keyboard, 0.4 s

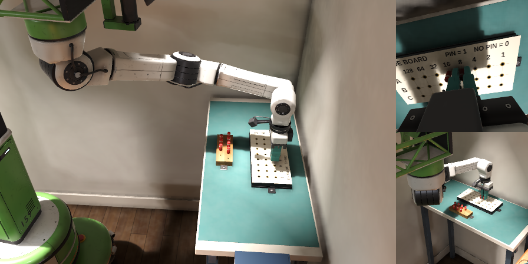R 259 911 988, 0 100 0, -7 0 -100, 11. Base. Camera 1778, -1 63 78, 100 1 0

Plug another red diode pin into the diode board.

> a1 f3 z15
